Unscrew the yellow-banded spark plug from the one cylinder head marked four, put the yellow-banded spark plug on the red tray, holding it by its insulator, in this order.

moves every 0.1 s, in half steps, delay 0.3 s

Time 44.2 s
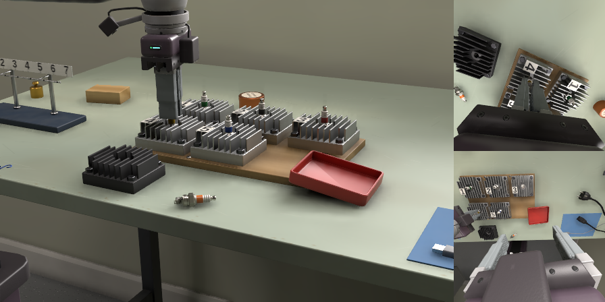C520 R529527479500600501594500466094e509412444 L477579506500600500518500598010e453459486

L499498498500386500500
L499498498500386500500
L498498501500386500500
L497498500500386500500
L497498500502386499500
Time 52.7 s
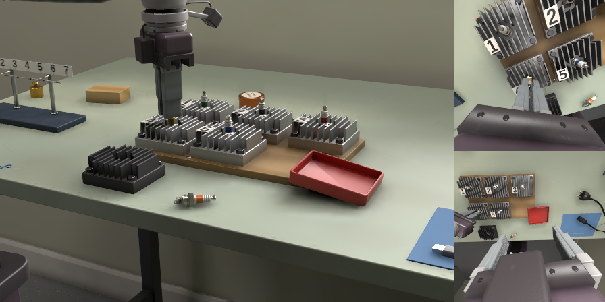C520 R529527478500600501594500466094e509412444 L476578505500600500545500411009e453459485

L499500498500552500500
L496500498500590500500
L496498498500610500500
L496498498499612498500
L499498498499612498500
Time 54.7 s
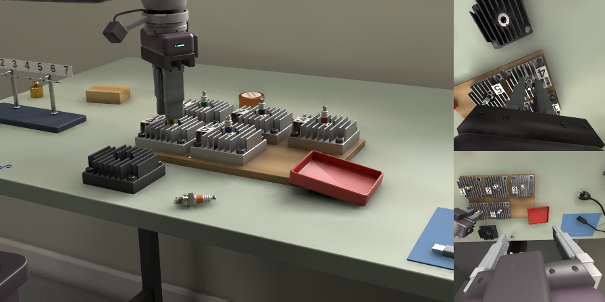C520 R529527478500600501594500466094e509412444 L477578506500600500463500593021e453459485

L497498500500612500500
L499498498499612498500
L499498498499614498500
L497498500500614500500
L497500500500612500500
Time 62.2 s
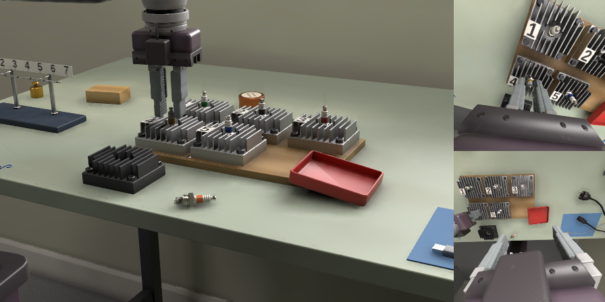C520 R529527478500600501594500466094e509412444 L477578506500600500592500460021e453459485

L497498500502410499500
L497498500502390499500
L497498500500386500500
L496498498500386500500
L496498498501386502500
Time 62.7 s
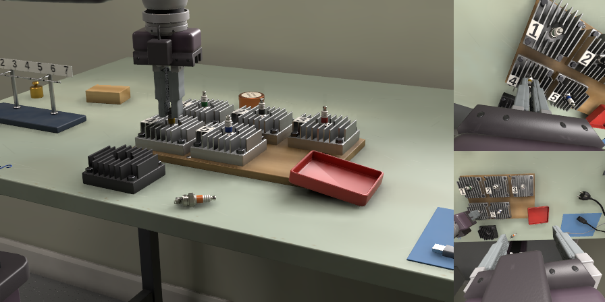C520 R529527478500600501594500466094e509412444 L477578505500600500599500484010e453459485

L496498498500388503500
L496498498498386501500
L496498498500386500500
L496498498500386500500
L498498497500388500500
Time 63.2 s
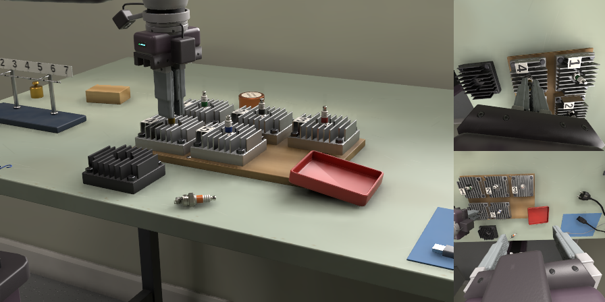C520 R529527478500600501594500466094e509412444 L477578506500600500565500576009e453459485

L498498497500386500500
L499498498500386500500
L499498498500386500500
L499498498500386500500
L497498500500388500500
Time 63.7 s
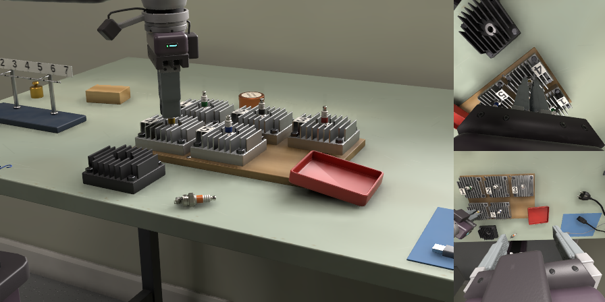C520 R529527478500600501594500466094e509412444 L477578506500600500468500595010e453459485

L497498500500388500500
L497498500500386500500
L497498500500386500500
L497498500500386500500
L496496498501386502500
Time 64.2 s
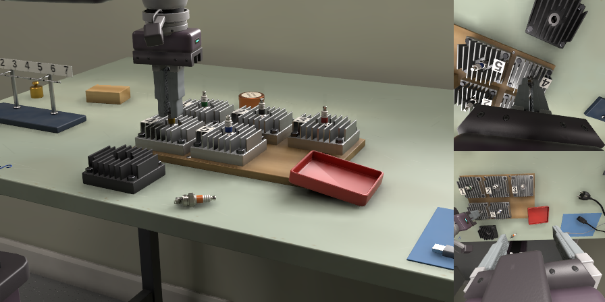C520 R529527478500600501594500466094e509412444 L477578505500600500402500522010e453459485

L496496498501386502500
L496496498500386500500
L496496498500386500500
L496496498501388502500
L496494498501388502500
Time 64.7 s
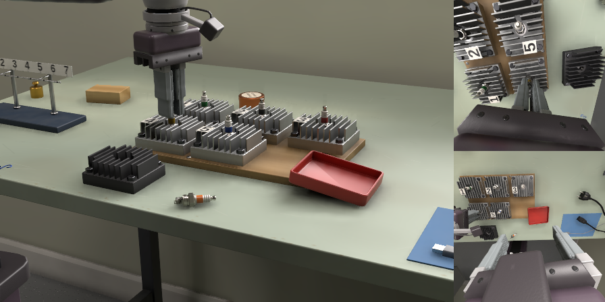C520 R529527479500600501594500466094e509412444 L477578506500600500431500427010e453459485

L498494497500386500500
L499494498500394500500
L499494498500432500500
hold
L499496498502496499500
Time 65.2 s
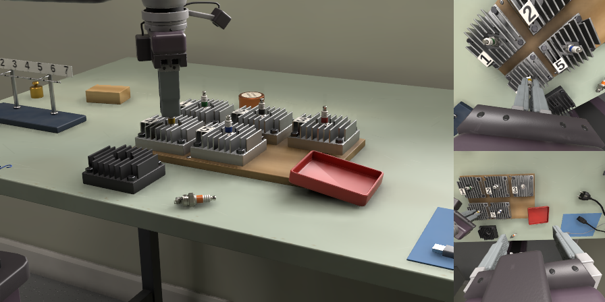C520 R529527479500600501594500466094e509412444 L477578506500600500526500404010e452458485

hold
hold
L499498498500504500512
L499500498500516500500
L497500500500552500500
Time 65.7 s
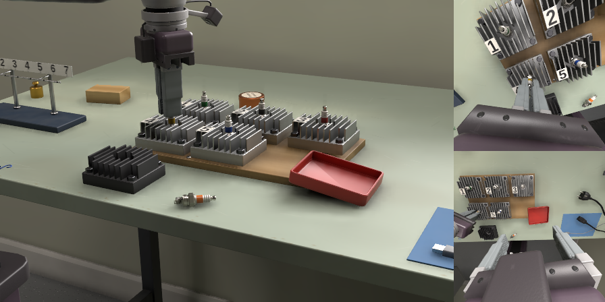C520 R529527479500600501594500466094e509412444 L477578505500600500545500411009e452458485

L497500500500590500500
L497500500500608500500
L498500497500612500500
L498498497499612498500
L497498500499614498500
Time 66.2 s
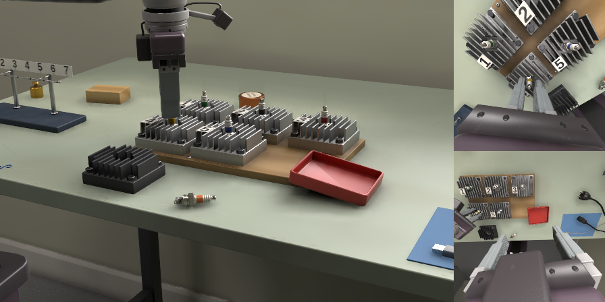C520 R529527478500600501594500466094e509412444 L477578506500600500501500400021e453458485

L497498500500614500500
L499498498500612500500
L499498498500612500500
L497498500500614500500
L497498500500614500500
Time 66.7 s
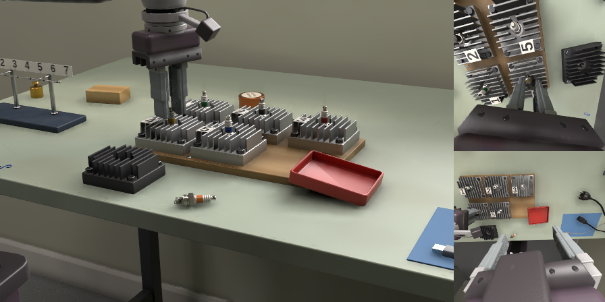C520 R529527478500600501594500466094e509412444 L477578505500600500415500448021e452458485

L497498500500612500500
L499498498500612500500
L498498497498614501500
L498498497498614501500
L497500500500612500500
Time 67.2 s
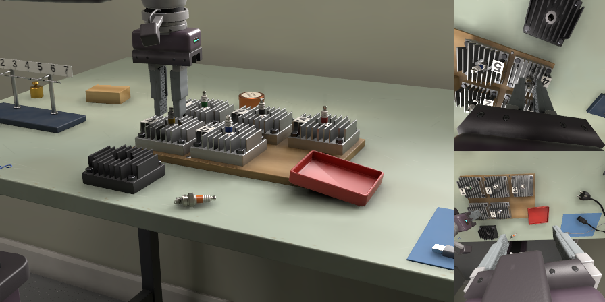C520 R529527478500600501594500466094e509412444 L477578506500600500411500546021e452458485

L497500500499612498500
L497498500499614498500
L499498498500614500500
L499498498500612500500
L499498498500612500500
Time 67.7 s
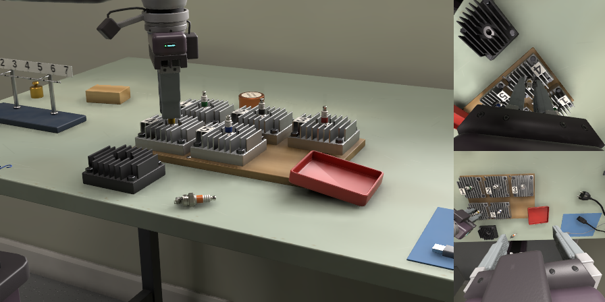C520 R529527478500600501594500466094e509412444 L476578505500600499493501600021e453459485

L497498500500614497500
L497498500500614497500
L497498500500612500500
L499498498500612500500
L499498498500614500500
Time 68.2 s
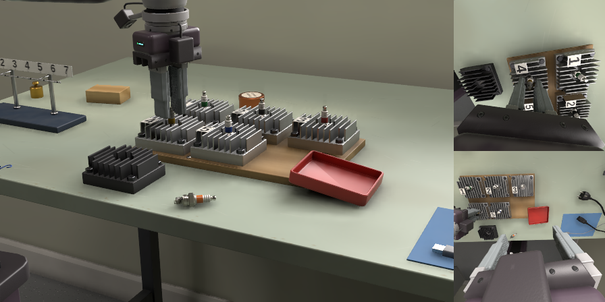C520 R529527478500600501594500466094e509412444 L477578506500600500582500557021e452459485

L499498498500612500500
L499498498500604500479
L497498500499564498500
L497498500500512497500
L497498500502452499500
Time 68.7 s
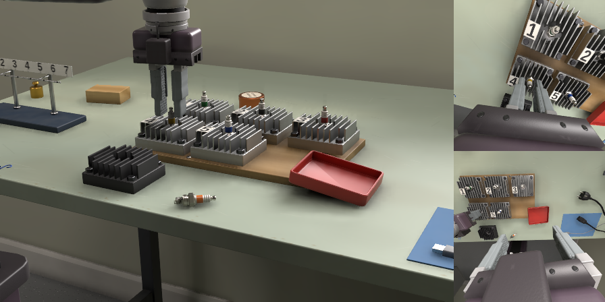C520 R529527478500600501594500466094e509412444 L477578505499600500592501460021e453459485

L497498500501408502500
L497498500500388500500
L496498498500386500500
L496498498500388500500
L496498498501386502500
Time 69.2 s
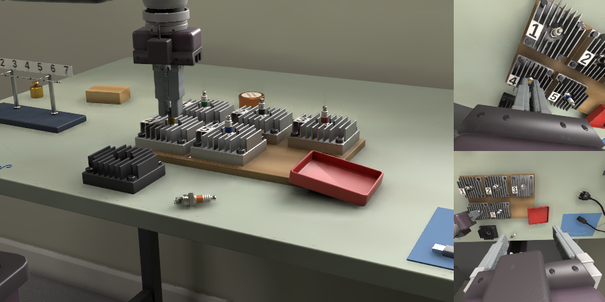C520 R529527478500600501594500466094e509412444 L477578506500600500599500484010e453459485

L496498498501386502500
L496498498498386501500
L496498498500386500500
L496498498500386500500
L498498497500388500500
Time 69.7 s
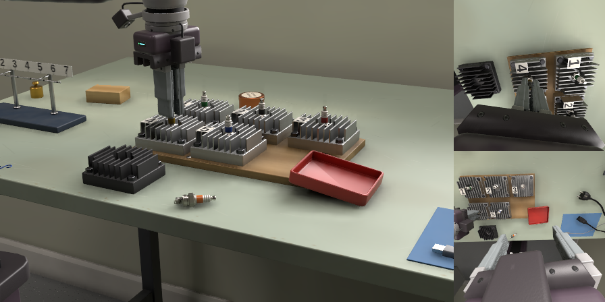C520 R529527478500600501594500466094e509412444 L477578506500600501565500576010e453458485

L498498497498386501500
L498498497500386500500
L499498498500386500500
L499498498500388500500
L499498498500386500500
